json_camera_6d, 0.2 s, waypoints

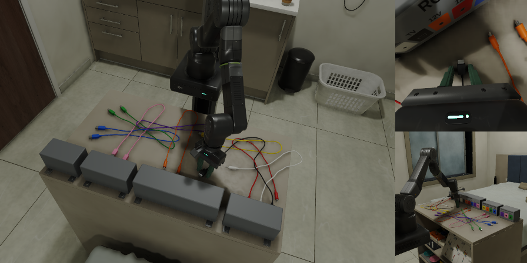R 25 149 1052, -18 75 63, -75 -52 40, 34. Base. Camera 1739, 7 -67 -74
{"arm": {"position": [0.025, 0.149, 1.052], "rotation": [-0.632, 0.404, -0.662, -0.753, -0.521, 0.401], "gripper": 0.034}, "base": [0.000, 0.000, 0.000]}

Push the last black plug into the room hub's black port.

{"arm": {"position": [0.025, 0.150, 1.054], "rotation": [-0.632, 0.404, -0.662, -0.753, -0.521, 0.401], "gripper": 0.034}, "base": [0.000, 0.000, 0.000]}
